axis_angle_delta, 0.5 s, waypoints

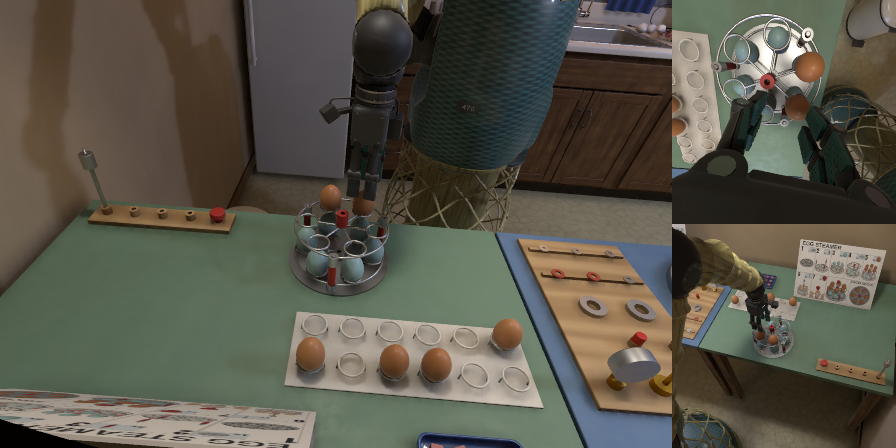R 638 -115 172, 0 0 -100, -98 -18 0, 53. Base. Camera 1211 59 541, -73 -28 -62, -41 91 6

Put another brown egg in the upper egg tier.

position: 18.2 2.6 -4.2; rotation: -0.12 -0.02 0.99 1.7
base: 0.0 0.0 0.0
